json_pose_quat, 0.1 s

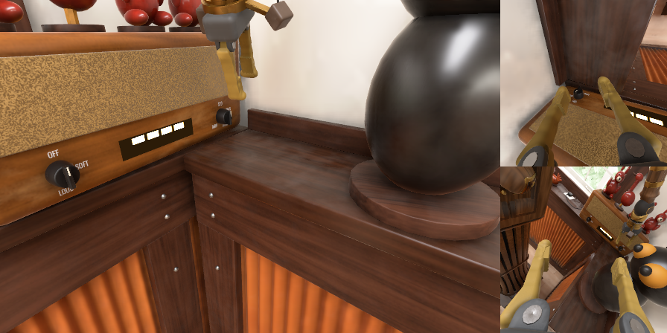R 401 -56 267, -30 87 -39, 86 43 29, 100. L 543 371 145, 42 15 -90, -86 -26 -45, 48. Camera 165 57 214, 71 56 -43, 62 -79 -1
{"right": {"position": [0.401, -0.056, 0.267], "rotation": [0.394, -0.369, -0.748, -0.387], "gripper": 0.100}, "left": {"position": [0.543, 0.371, 0.145], "rotation": [0.191, -0.785, 0.576, -0.126], "gripper": 0.048}}

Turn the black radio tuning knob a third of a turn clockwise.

{"left": {"position": [0.531, 0.373, 0.126], "rotation": [0.190, -0.657, 0.728, -0.046]}}
